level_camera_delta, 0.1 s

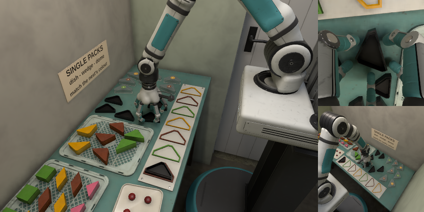R -40 633 735, 0 100 0, -98 0 -21, 74, tips 0 -45 147, 43 -14 146, 26 36 146, -26 36 147, -42 -14 147. Base. Camera 662, 0 62 78, 100 0 0

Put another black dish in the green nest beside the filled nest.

R500508499500500500501i500500500m500500500r500500500l500500500 B500500500
